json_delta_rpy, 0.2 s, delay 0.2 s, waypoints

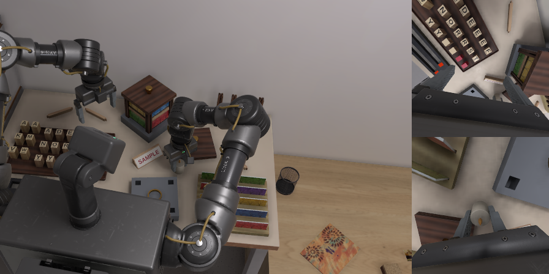R 519 -139 15, 0 0 -100, -69 72 0, 37. L 540 150 201, 0 0 -100, 78 -62 0, 110. Base. Camera -410 -260 1266, 65 3 -76, 15 -98 10

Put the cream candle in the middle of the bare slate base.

{"right": {"position": {"x": -2.3, "y": 1.0, "z": 14.6}, "grip": 0.25}}
